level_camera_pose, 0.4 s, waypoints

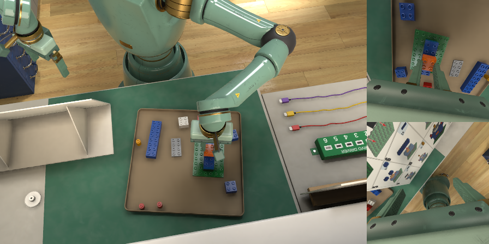R -415 760 619, 0 100 0, -86 0 52, 110. L 56 892 406, 0 100 0, -100 0 8, 24. Base. Camera 978, -2 88 48, 100 2 0
R396690405500600500414500552110 L514723351500600500400500508024 B500500500

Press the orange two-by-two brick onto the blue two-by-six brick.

L514725352500600500400500508000
